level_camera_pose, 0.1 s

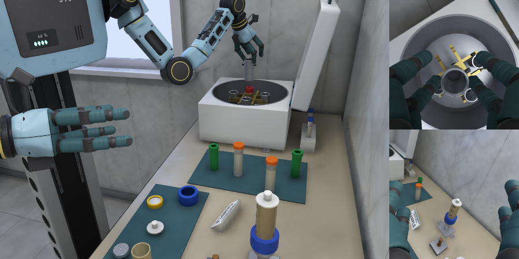R -136 201 428, 91 10 41, 42 -29 -86, 112, tips 19 -66 131, 19 66 131, -19 66 131, -19 -66 131. L 207 297 1201, 38 88 29, 61 -1 -79, 49, tips 19 32 131, 19 -33 131, -19 -23 135, -19 25 135. Base. Camera 602, -2 45 89, 100 5 0
R466550357591510541542471414112t500500500i500500500m500500500r500500500 L552574550538588529561499421049t500500500i500500500m500500500r500500500 B500500500

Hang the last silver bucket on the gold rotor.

L550577555538588530562499422048i500501500m500512497r500488498
